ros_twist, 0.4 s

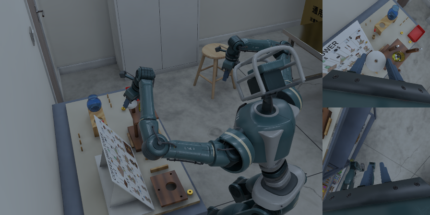R 372 -219 288, 17 3 -98, 26 -97 1, 21. L 527 311 360, 50 4 -86, 9 -100 1, 57. Base. Camera -426 1062 1252, 56 -56 -61, -73 -68 -5

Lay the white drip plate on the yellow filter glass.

right_twist: {linear: {x: 0.000, y: 0.000, z: 0.000}, angular: {x: 0.00, y: 0.00, z: 0.00}}
right_gripper: {position: 0.021}
left_twist: {linear: {x: 0.069, y: -0.199, z: -0.045}, angular: {x: -0.02, y: 0.00, z: 0.25}}
left_gripper: {position: 0.054}
cmd_vel: {linear: {x: 0.000, y: 0.000}, angular: {z: 0.000}}
